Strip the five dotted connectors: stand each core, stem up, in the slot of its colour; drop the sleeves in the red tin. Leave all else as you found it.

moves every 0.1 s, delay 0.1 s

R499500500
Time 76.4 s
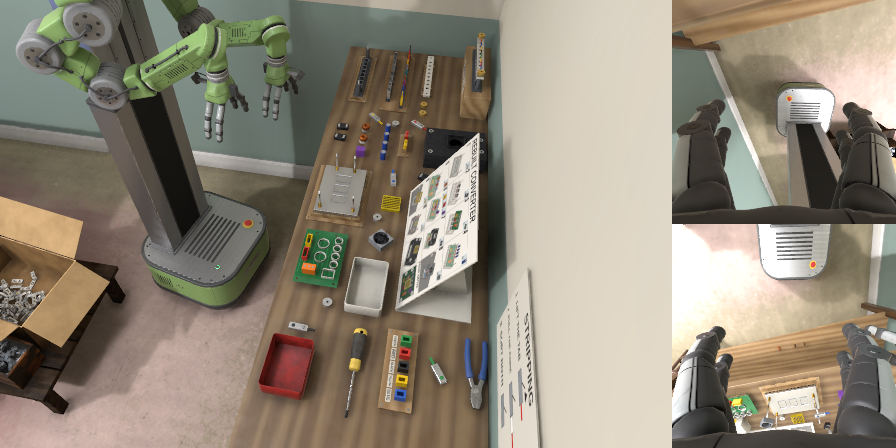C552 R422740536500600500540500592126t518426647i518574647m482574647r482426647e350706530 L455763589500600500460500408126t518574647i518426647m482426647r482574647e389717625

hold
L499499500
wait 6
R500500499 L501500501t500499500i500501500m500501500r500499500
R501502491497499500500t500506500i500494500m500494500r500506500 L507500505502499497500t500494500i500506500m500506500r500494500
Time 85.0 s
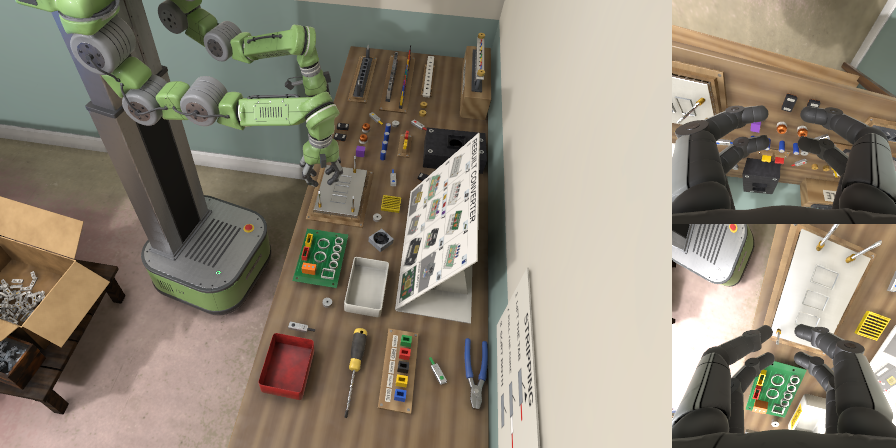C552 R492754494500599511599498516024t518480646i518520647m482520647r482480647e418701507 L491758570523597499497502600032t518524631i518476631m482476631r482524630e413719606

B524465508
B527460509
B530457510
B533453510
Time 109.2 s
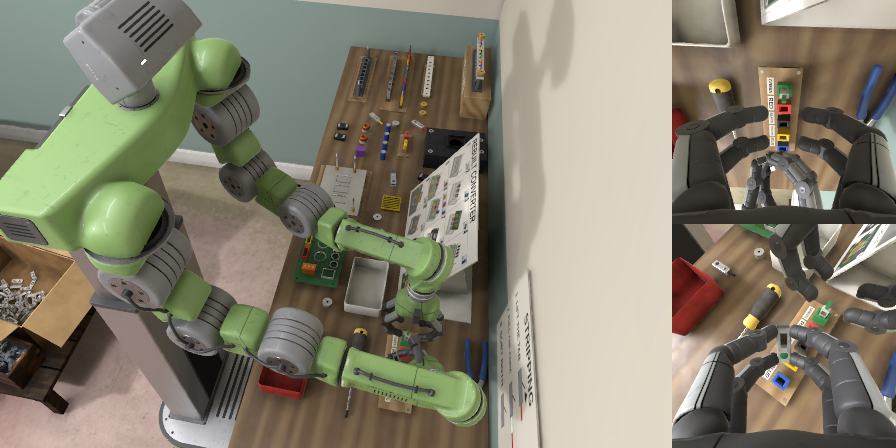C552 R535765362472577557592506538010t519487645i518513646m482513645r482487646e481708347 L544764381495599491598503482032t518524631i518477631m482476631r482524630e484715430

R471483509488527502500i499467480m499467480r499534480 L500500502496500502500
R469481509489529502500i499467480m499467480r499534480e445511517 Le502500501
R468483511491531502500
R468486513492533502500
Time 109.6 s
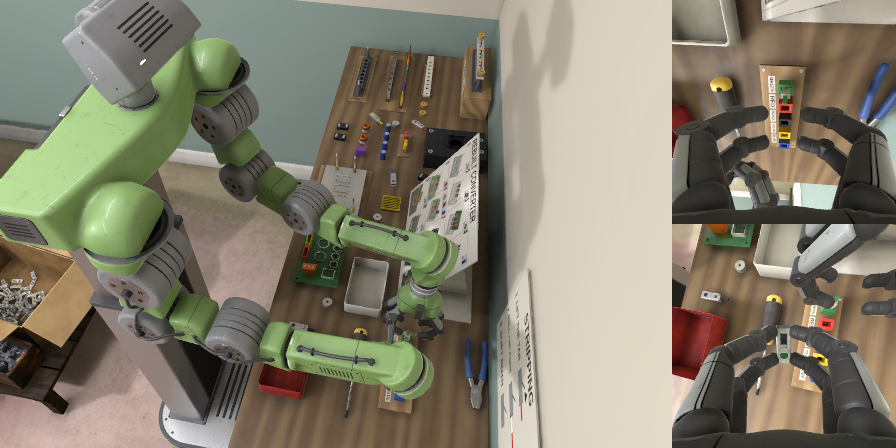C552 R524759366493586550599510496010t519487645i518513646m482513645r482487646e457712354 L544764382492599486598505482032t518524631i518477631m482476631r482524630e485715432

R471493517494533502500
R474503521496532501500
R480508520499526500500
R486507514500518499500
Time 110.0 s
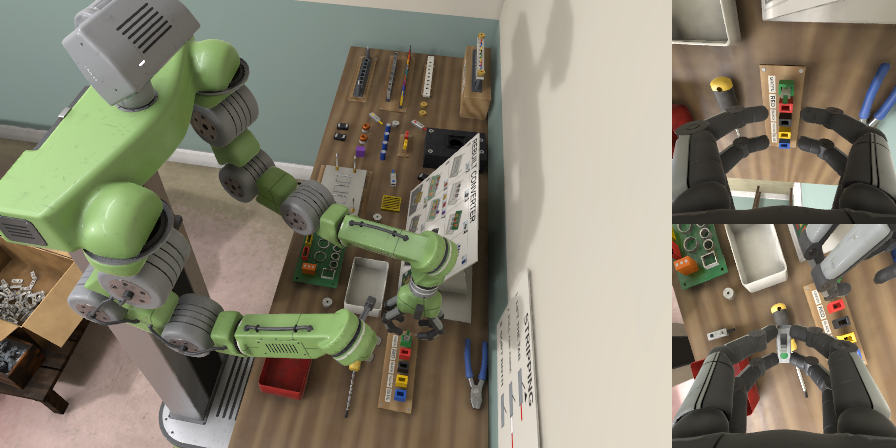C552 R513757372515590541586508450010t519487645i518513646m482513645r482487646e433721361 L544764382492599486598505482032t518524631i518477631m482476631r482524630e485715432

R492504508500510500500
hold
hold
hold
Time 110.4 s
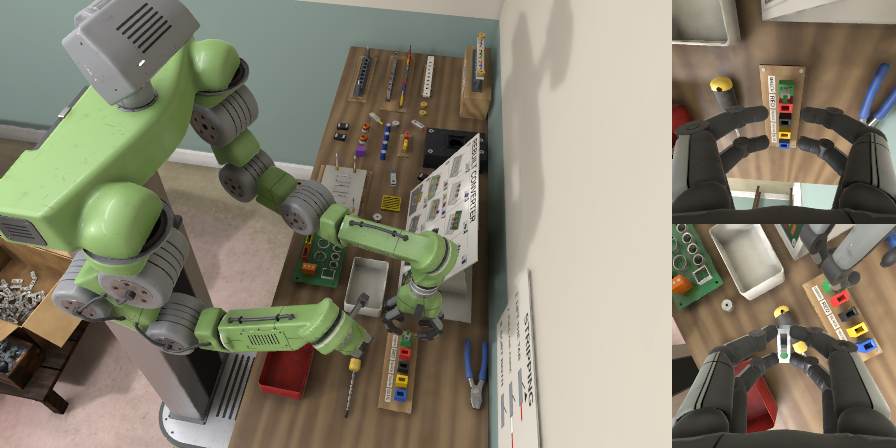C552 R510759375520590538579508440010t519487645i518513646m482513645r482487646e424724363 L544764382492599486598505482032t518524631i518477631m482476631r482524630e485715432

hold
hold
B499499500
B491494500
B477486501
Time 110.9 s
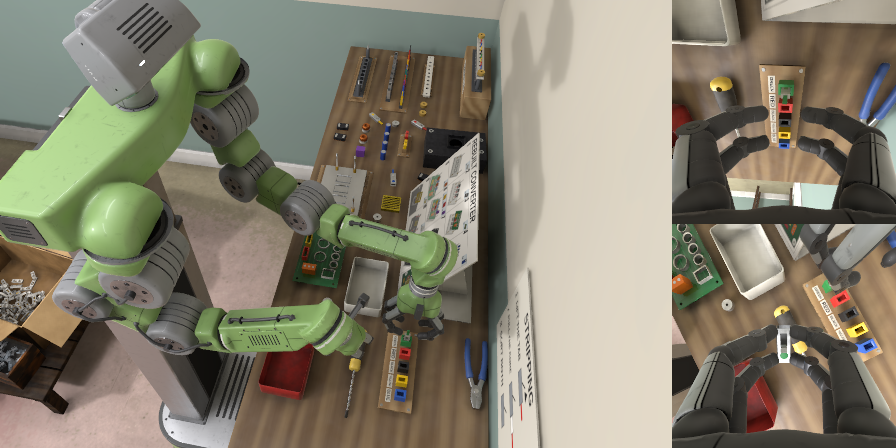C552 R510759375520590539580508440010t519487645i518513646m482513645r482487646e424724363 L544764382492599486598505482032t518524631i518477631m482476631r482524630e485715432

B466479502
B462476502
B467479501
B478487500
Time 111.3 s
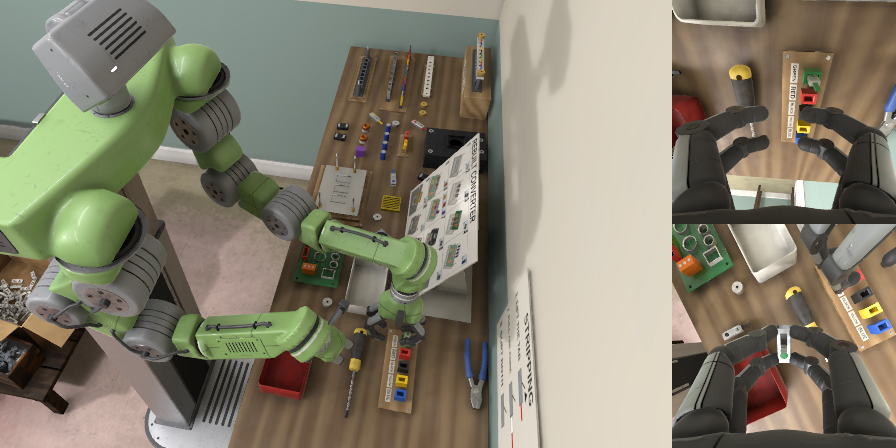C552 R497758370520590539580508440010t519487645i518513646m482513645r482487646e411723358 L531764377492599486598505482032t518524631i518477631m482476631r482524630e471716427

hold
hold
hold
L502501501500500500500
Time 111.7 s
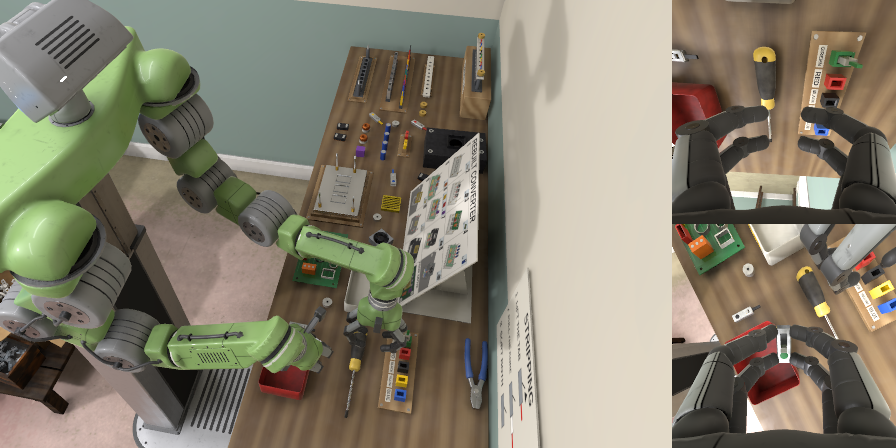C552 R490758368520590539580508440010t519487645i518513646m482513645r482487646e406724355 L524764374493599486598505482032t518524631i518477631m482476631r482524630e466716424

hold
hold
hold
hold
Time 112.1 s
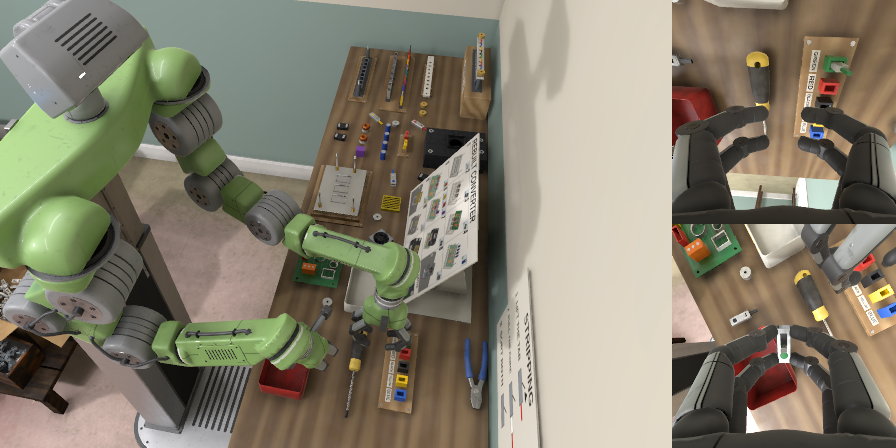C552 R491759368520590539580508440010t519487645i518513646m482513645r482487646e405723356 L525764375493599486598505482032t518524631i518477631m482476631r482524630e466716425

hold
hold
R494499501499504501500
R486498499497509501500
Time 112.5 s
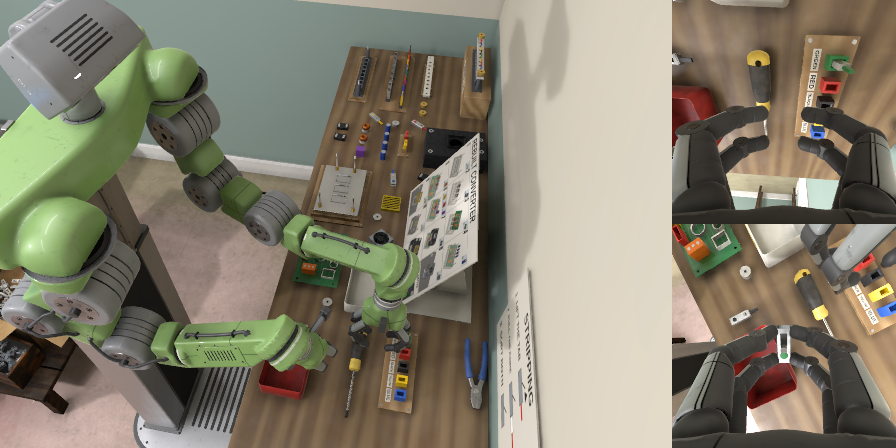C552 R492759368520590539580508440010t519487645i518513646m482513645r482487646e406724356 L526765374492599486598505482032t518524631i518477631m482476631r482524630e466716424

R476499497495518502500
R468500497494525502500
R465500497493528502500
R467499496494528501500
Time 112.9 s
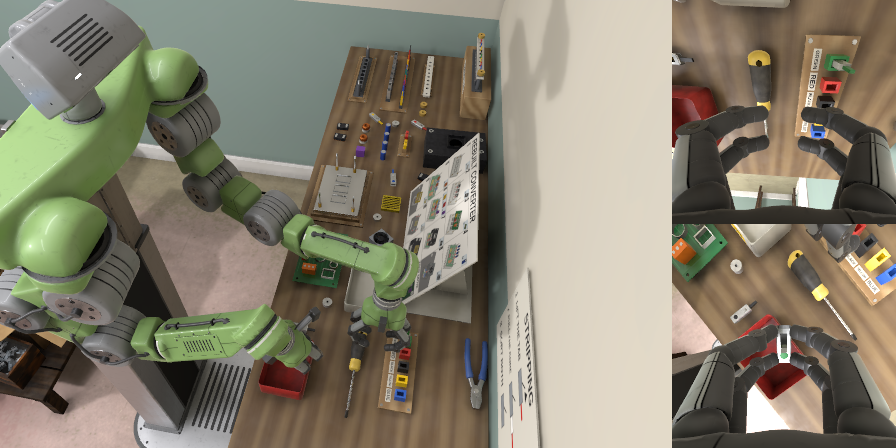C552 R483759366526593528563506422010t519487645i518513646m482513645r482487646e393723357 L525764374493599486598505482032t518524631i518477631m482476631r482524630e466716424

R475500497496522500500
R484501498498514500500
R492500500499506500500
hold
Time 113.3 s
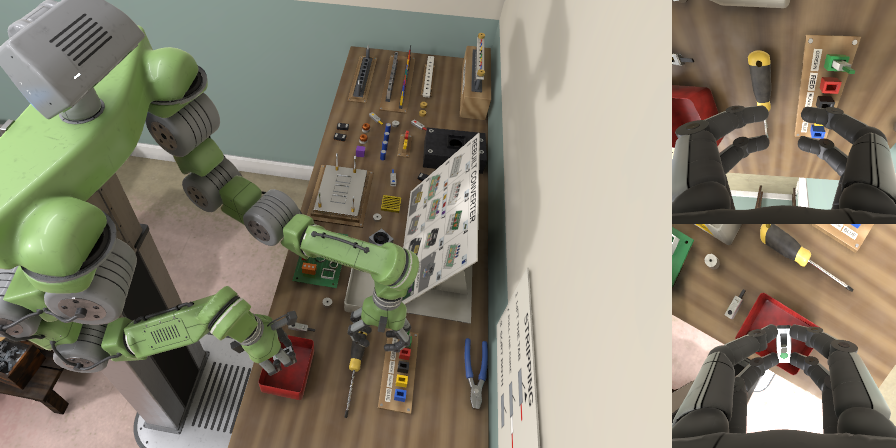C552 R472759364532594513535501406010t519487645i518513646m482513645r482487646e380728356 L525764374492599486598505482032t518524631i518477631m482476631r482524630e466716424

R499500501
hold
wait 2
Re511519499
Re511519499
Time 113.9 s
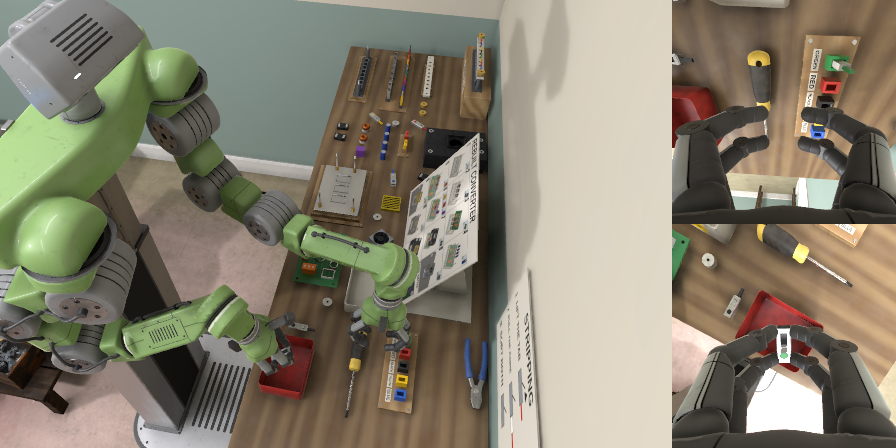C552 R472759364532594512534500406010t519487645i518513646m482513645r482487646e380729355 L525764374493599486598505482032t518524631i518477631m482476631r482524630e466716424

Re511519499
Re511519499
Re511519499
Re511519499
Re511519500
R500500500
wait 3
R499506501e501507500 Le500499500
R499513501
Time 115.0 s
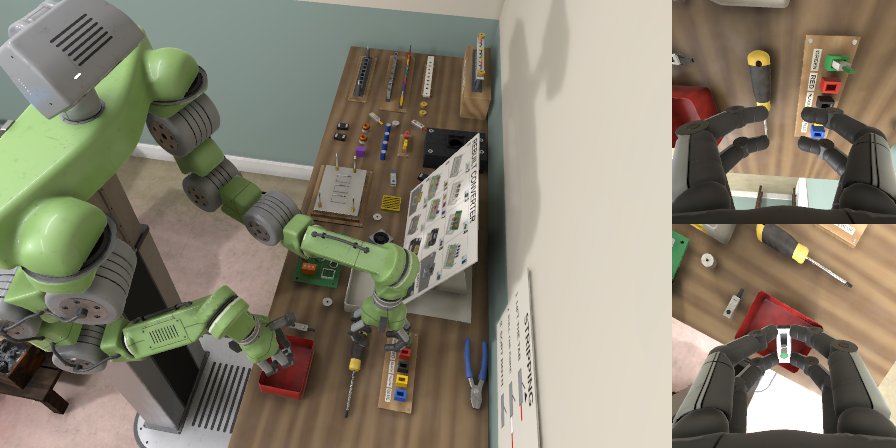C552 R472759364532594512534500406010t519487645i518513646m482513645r482487646e380729355 L525764374493599486598505482032t518524631i518477631m482476631r482524630e466716424

R500522501
R501528501t499517491i500474486m500474486r500526486
R500526500t500506498i500490497m500490497r500510497
R499518500t500499500i500501500m500501500r500499500
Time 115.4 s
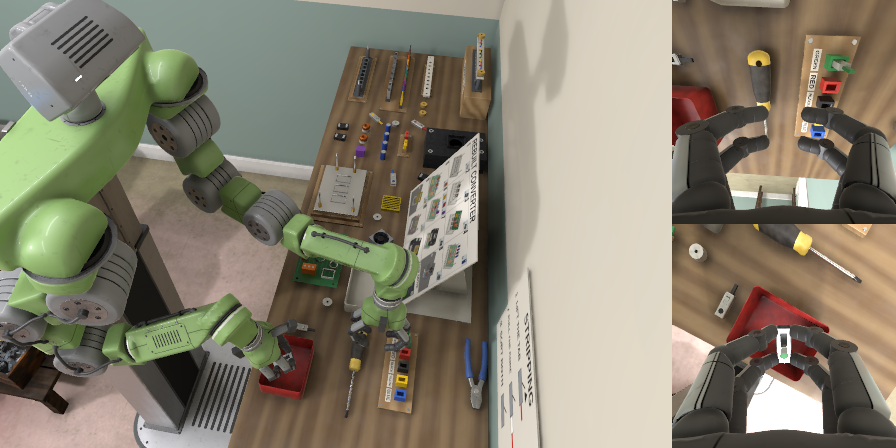C552 R472768364532594512534500406010t519487645i518513646m482513645r482487646e379733355 L525764374493599486598505482032t518524631i518477631m482476631r482524630e466715424

R498509501m500501500
R499502501t500499499i500502499m500501499r500499499
Rt500498500m500501500r500499500
Rt500498500i500502500m500502500r500498500
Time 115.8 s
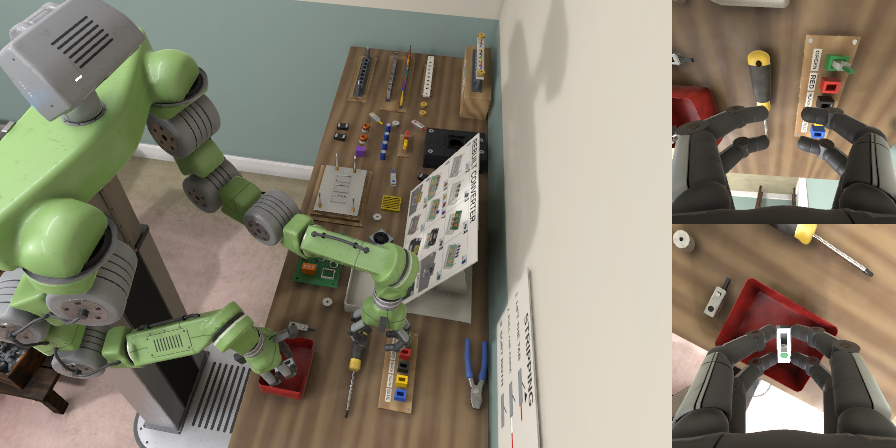C552 R472773364532594512534500406015t519485646i518516646m482515646r482484646e378734355 L525764374493599486598505482032t518524631i518477631m482476631r482524630e466715424

Rt500498500m500502500r500498500
Rt500499500r500499500
Rt500499500i500502500m500502500r500498500
Rt500499500m500502500
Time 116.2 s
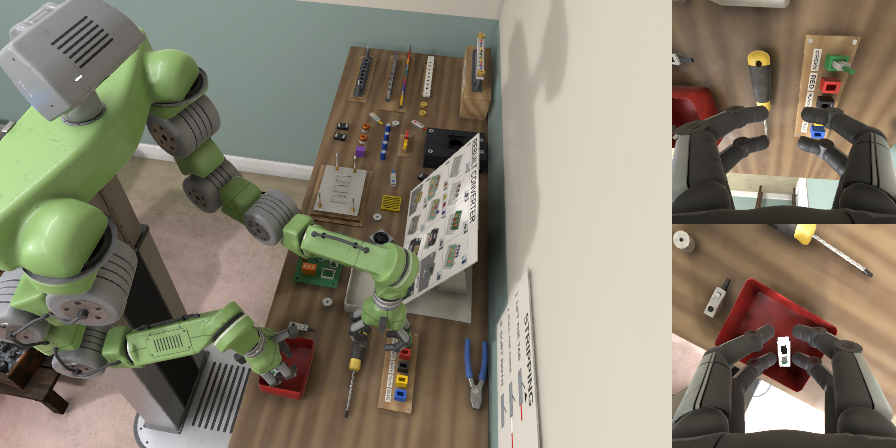C552 R472773364532594512534500406019t519482646i518517646m482517646r482482646e378734355 L525764374493599486598505482032t518524631i518477631m482476631r482524630e466715424

Rt500498501i500502501
L499499501
R499495501498498500500m500501501 L499499502499499500500
R499488501497494500500r500499500e507503499 L500499503
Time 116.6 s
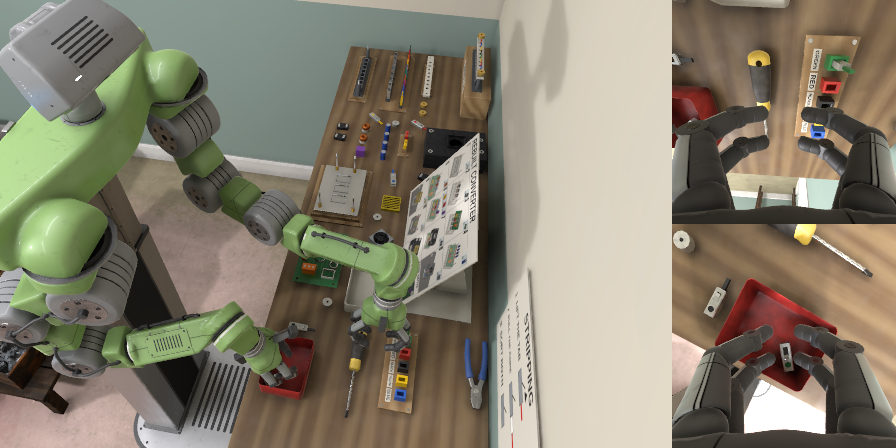C552 R472773364532594512534500406023t519481646i518519647m482519646r482481646e378734355 L525764374493599486598505482032t518524631i518477631m482476631r482524630e466715424

R500476501493485499500 L500498504499498499500
R502465501489476499500 L501498504499498499500
R506464501485468499500 L501497505499497499500
R511472501483463499500t499500500 L501497506499497499500
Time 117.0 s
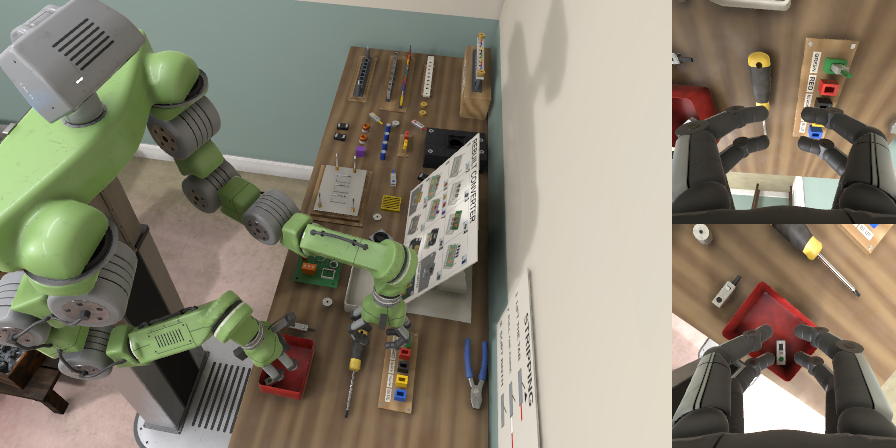C552 R472766364532594510548493412023t519480647i518520647m482520647r482480646e382734355 L525764375494599485599504484032t518524631i518477631m482476631r482524630e465716426

R516484501483461499500 L502497507498496499500
R518494501483460500500 L502497508497495499500
R519499502483460501500 L502496508497495499500
R519500501483460502500 L502496509498495499500
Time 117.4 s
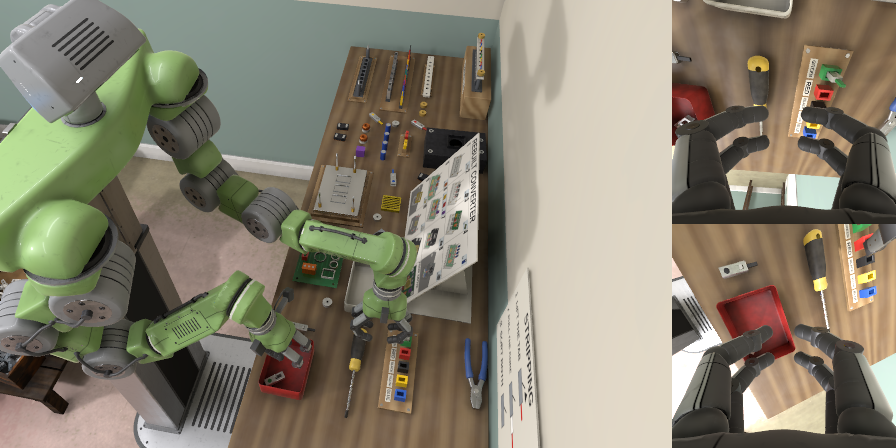C552 R479756364529596503588474461023t518480647i518520647m482520647r482480646e394733355 L527763378496598482600502490032t518524631i518477631m482476631r482524630e464717428

R519501501483460502500 L503495511497494498500
R518501501484460502500 L503495512496493498500
R517500501484460503500e521499503 L503495512496493499500
R516500501484460504500e518493503 L504494512496493499500e499500505
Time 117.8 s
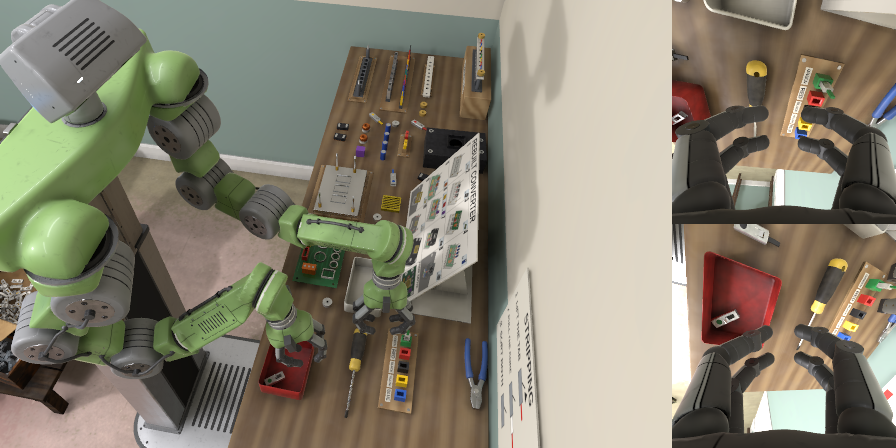C552 R487756364527596495594475524023t518480647i518520647m482520647r482480646e405735356 L528761382501597477600499499032t518524631i518477631m482476631r482524630e462719432

R515500501485460505500e518495504 L504494513496492499500
R515501501485460506500e519499504 L504496514495492499500
R515501501485460506500e517496504 L505494513495492498500e498504506
R515500501485460507500e516496504 L505493513495492498500e495503509
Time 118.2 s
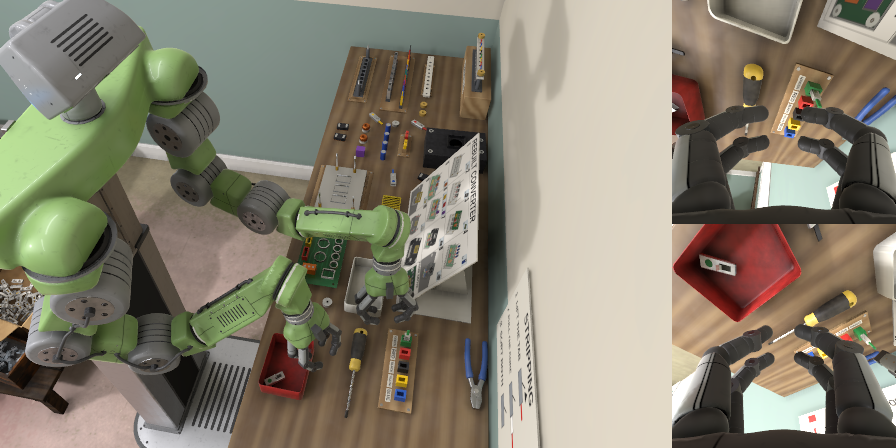C552 R494757364524596489564493576023t518480647i518520647m482520647r482480646e413733358 L530759387505596471599498511032t518524631i518477631m482476631r482524630e460720436

R514500500485460507500 L503495513495492499500
R514501500486459508500 L503495512495493499500
R515500501486459509500 L503495511496494499500
R515500501486460510500 L503496510496494500500
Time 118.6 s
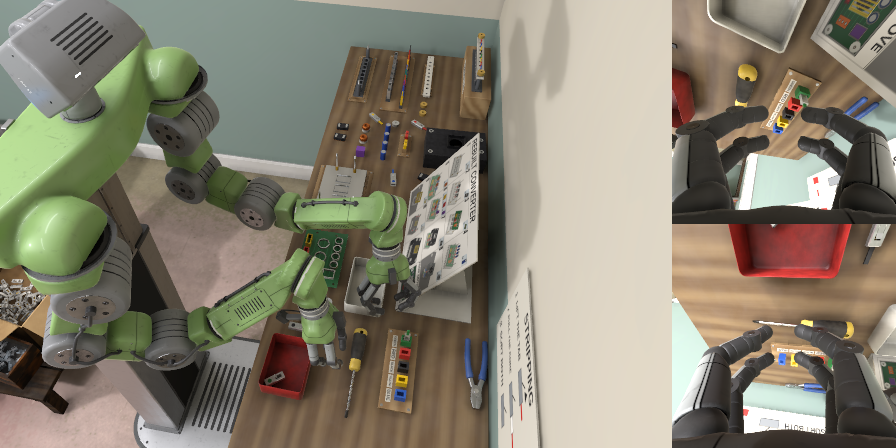C552 R501757364522596482510517598023t518480647i518520647m482520647r482480646e420733360 L533757392510593465597497522032t518524631i518477631m482476631r482524630e457721440

R514500501486461511500 L503496509496495500500
R514501500487460511500 L503496508497495500500
R514500500487460512500 L502496507497496500500
R514500500487461513500 L501496507497496500500
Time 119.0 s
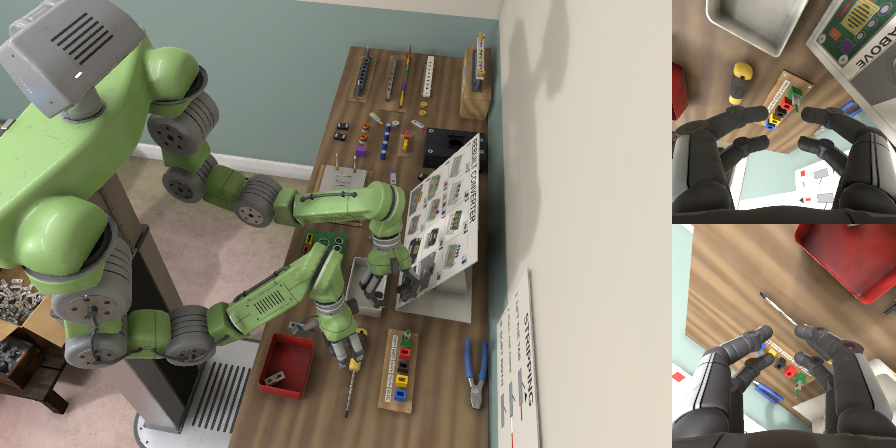C552 R508758364520595475451532581023t518480647i518520647m482520647r482480646e429734362 L535755396514591461595499530032t518524631i518477631m482476631r482524630e456722442

R515500501488461513500 L501497506498497500500
R515500501488461514500 L501498505498497500500
R513500500489463514500 L501498504
R512501500490466513500 L500498503499498499500
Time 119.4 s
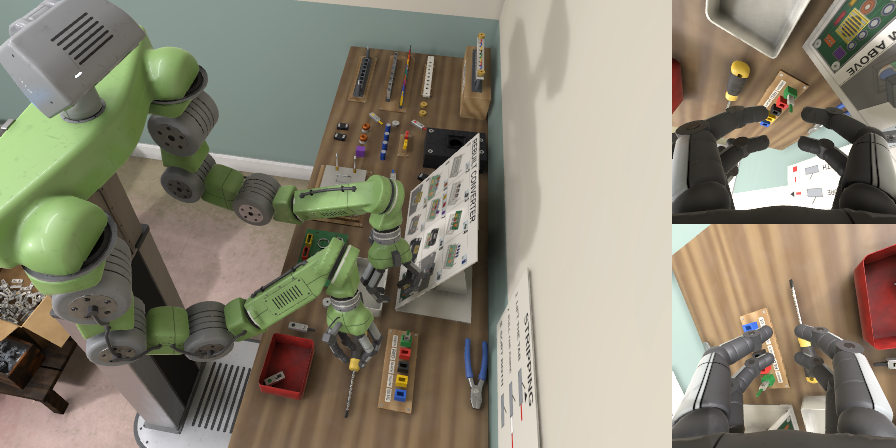C552 R514758364517593468410528534023t518480647i518520647m482520647r482480646e437735365 L536754399516590458594500535032t518524631i518477631m482476631r482524630e455722444

R509500500492473510500
R505499500495482507500 L499499501499499500500
R502499500497490504500
hold
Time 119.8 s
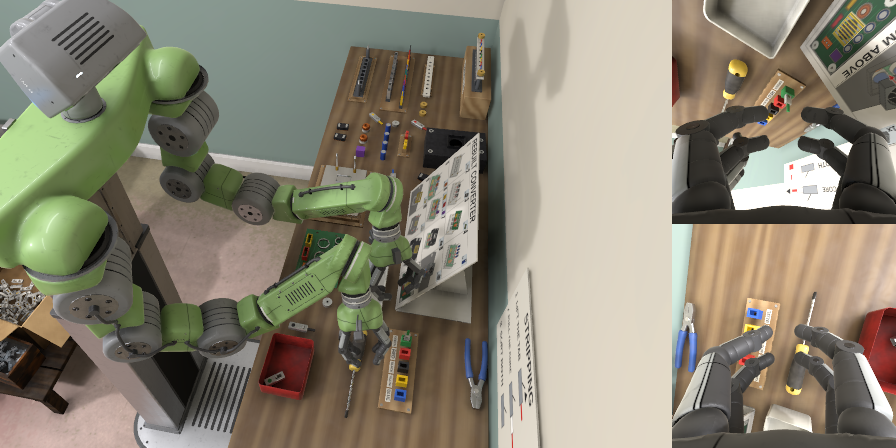C552 R519759364516592463401514493023t518480647i518520647m482520647r482480646e442735367 L536753400517589458593500537032t518524631i518477631m482476631r482524630e455723445

hold
hold
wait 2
R499499499 L498499499
hold
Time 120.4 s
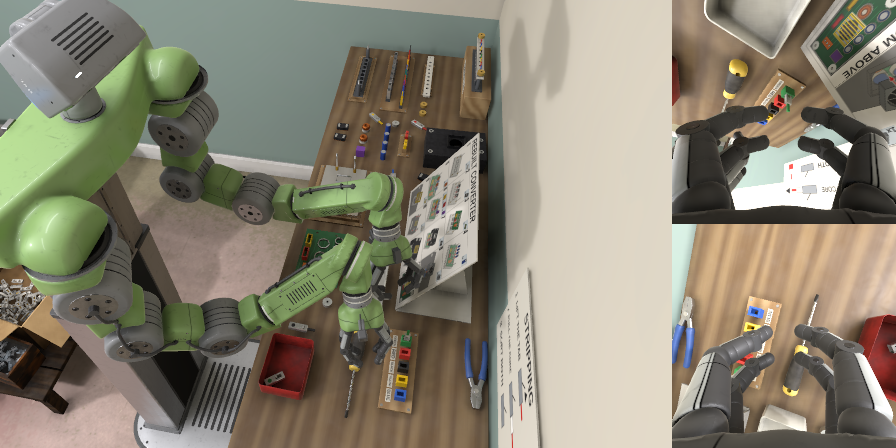C552 R519759364516592463401513490023t518480647i518520647m482520647r482480646e443735367 L536753400517589457593500537032t518524631i518477631m482476631r482524630e455723445

hold
hold
B500502502
B502507507
B506515513
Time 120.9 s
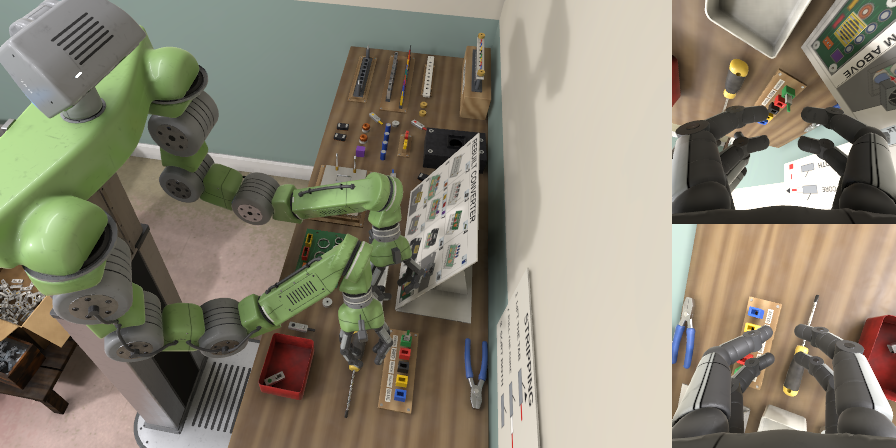C552 R519759364516592463401513490023t518480647i518520647m482520647r482480646e443735368 L536753400517589457593500537032t518524631i518477631m482476631r482524630e454723445

B509524520
B511532527
B513539534
L499500503 B516545539
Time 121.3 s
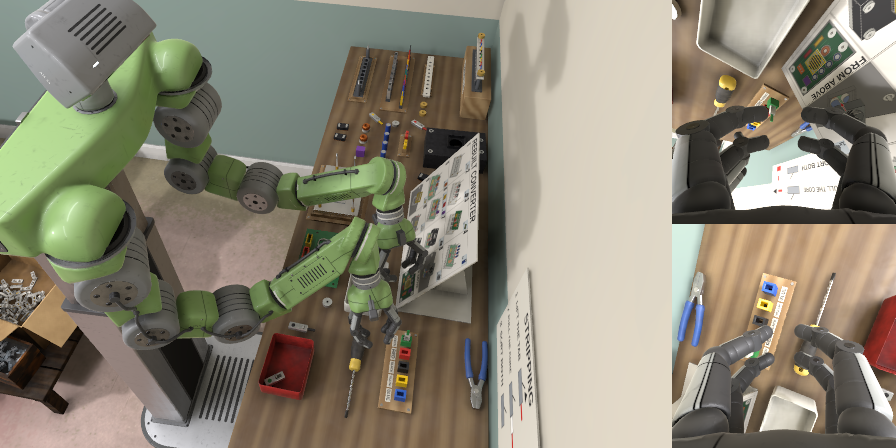C552 R526759379518592464402513484023t518480647i518520647m482520647r482480646e450735379 L541753415519589459591500542032t518524631i518477631m482476631r482524630e457723457

B518551544
B519556548
B519560552
B520563555
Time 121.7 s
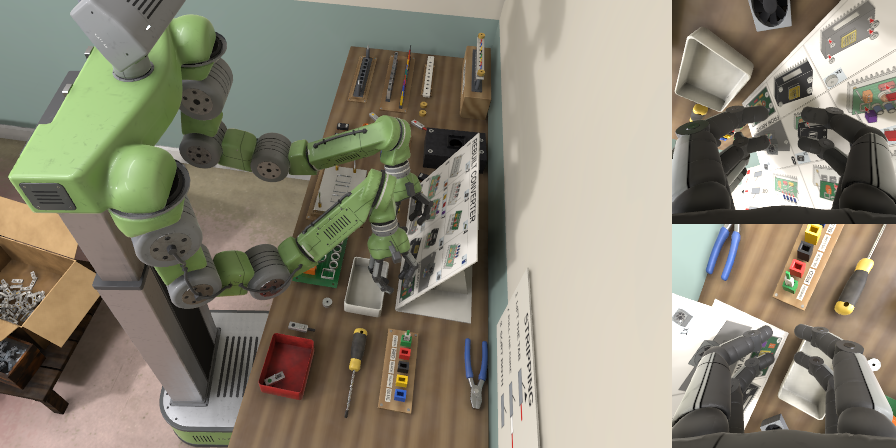C552 R539759416522592467405513472023t518480647i518520647m482520647r482480646e463735406 L549754454524589461585500553032t518524631i518477631m482476631r482524630e461723484

B521566557
B522567558
B522567558
B522567557
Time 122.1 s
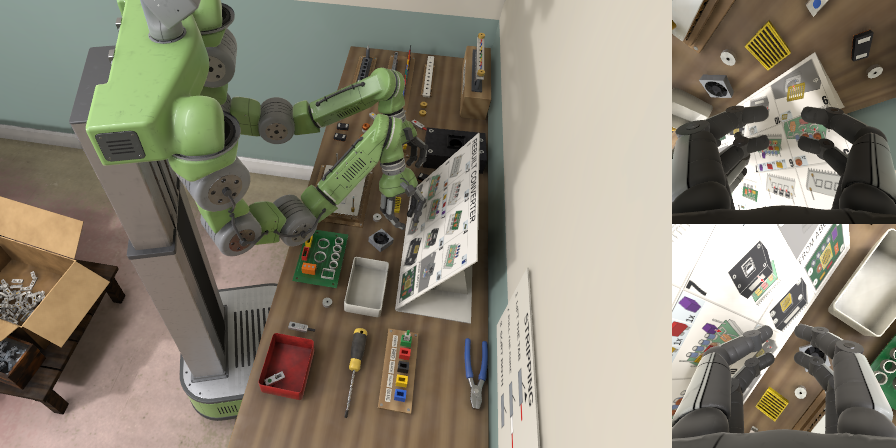C552 R548759467528592471411513456023t518480647i518520647m482520647r482480646e475735444 L552754506530589466575500567032t518524631i518477631m482476631r482524630e460723520

B521566556
B520563554
B519559551
B518554547
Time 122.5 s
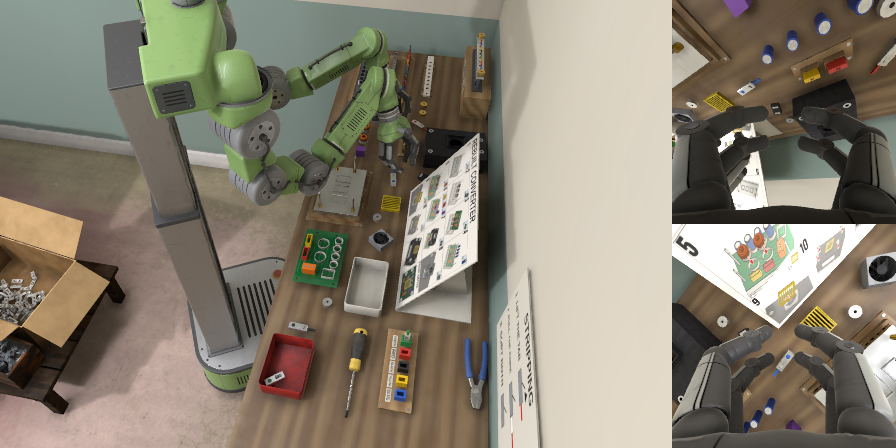C552 R549759518532591475419513442023t518480647i518520647m482520647r482480646e481735483 L546754558536589471563500578032t518524631i518477631m482476631r482524630e453723556

B516548542
B515542537
B513536531
B510529525
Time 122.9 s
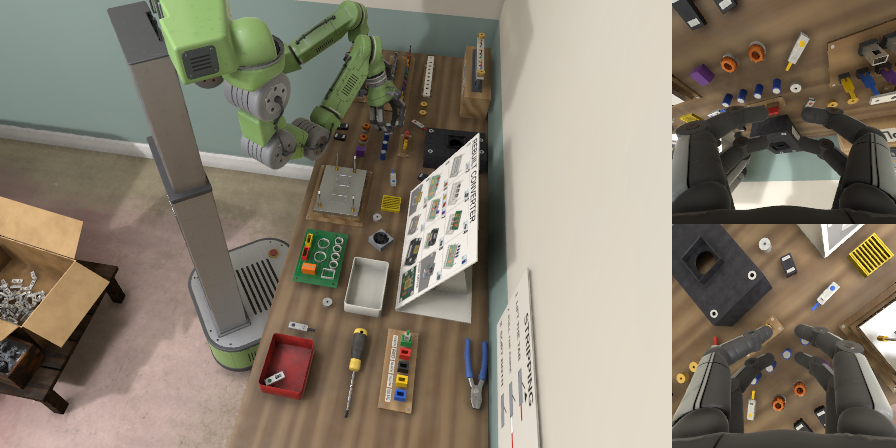C552 R544759557535591480427513432023t518480647i518520647m482520647r482480646e481735514 L536754596539589476552500585032t518524631i518477631m482476631r482524630e444723582

B507521519
B505513512
hold
hold
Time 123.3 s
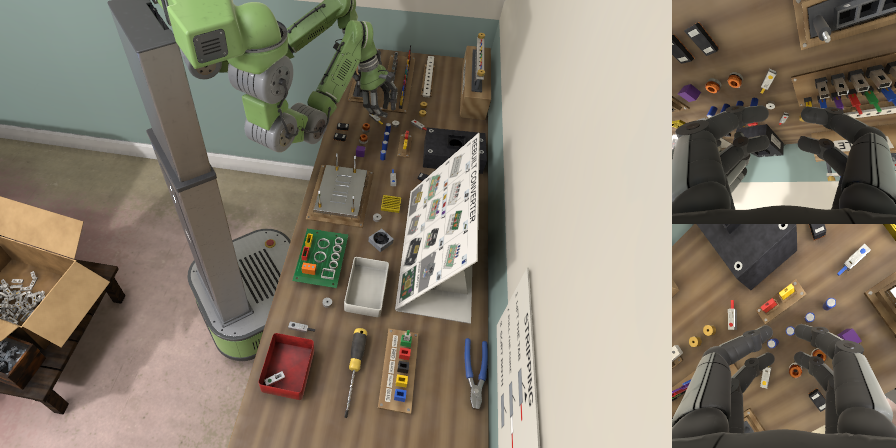C552 R540759575536591482432513428023t518480647i518520647m482520647r482480646e480736527 L529754613541589478547500588032t518524631i518477631m482476631r482524630e438723594

hold
hold
hold
hold
